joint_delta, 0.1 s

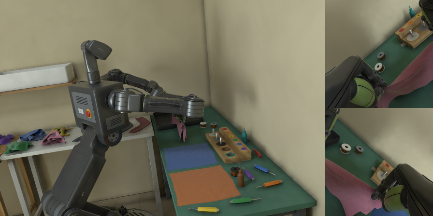R joints 74 53 -83 142 -145 110 -73, 397 -218 131, 14 -5 -99, 87 -48 15, 0, tips 11 54 117, 20 40 122, 4 61 123, -12 53 119, -27 50 109. L joints 96 19 -105 99 -120 40 -127, 501 -79 131, 7 -13 -99, -70 70 -14, 0, tips 14 -41 121, 22 -49 125, 4 -55 121, -11 -42 119, -28 -49 110. Torso joints 353. Base. Camera -658 -1250 663, 64 71 -29, 71 -69 -12

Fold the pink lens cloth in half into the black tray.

R542476458497485518519500t508518490i498485492m500495498r500501500l500500500 L501520501513456479522500t506470483i496523488m500501499r500500500l500499500 T499 B500500500
